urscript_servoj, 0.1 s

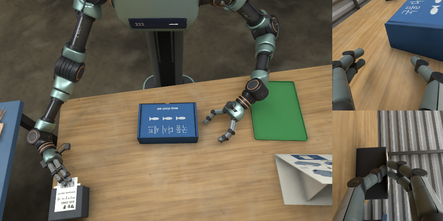R joints 39 25 31 117 -67 -108, 717 -326 75, 72 70 0, 0 0 100, 0, tips 0 -8 145, 12 7 146, -12 6 147. L joints -16 46 113 91 -42 17, 481 241 51, 57 -68 -45, -82 -51 -26, 90, tips 0 55 145, 12 -53 146, -12 -53 147. Torso joints 651. Base. Camera 823 102 922, -44 -7 -90, -5 100 -5
servoj([0.6779, 0.4281, 0.5455, 2.0404, -1.1664, -1.8815]) # right
rq_move(255) # right
set_thumb([0.000, -0.008, 0.145]) # right
set_index([0.012, 0.007, 0.146]) # right
set_middle([-0.012, 0.006, 0.147]) # right
servoj([-0.2855, 0.8074, 1.9717, 1.5950, -0.7314, 0.2998]) # left
rq_move(72) # left
set_thumb([0.000, 0.055, 0.145]) # left
set_index([0.012, -0.053, 0.146]) # left
set_middle([-0.012, -0.053, 0.147]) # left
set_torso([0.651])
set_base([0.000, 0.000, 0.0000])

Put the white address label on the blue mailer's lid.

servoj([0.6430, 0.4382, 0.6016, 2.0481, -1.1561, -1.8566]) # right
set_thumb([0.000, 0.000, 0.141]) # right
set_index([0.012, 0.002, 0.143]) # right
set_middle([-0.012, -0.001, 0.144]) # right
servoj([-0.2868, 0.8089, 1.9733, 1.5950, -0.7299, 0.3006]) # left
set_thumb([0.000, 0.054, 0.145]) # left
set_middle([-0.012, -0.053, 0.146]) # left
set_base([0.000, 0.000, -0.0002])
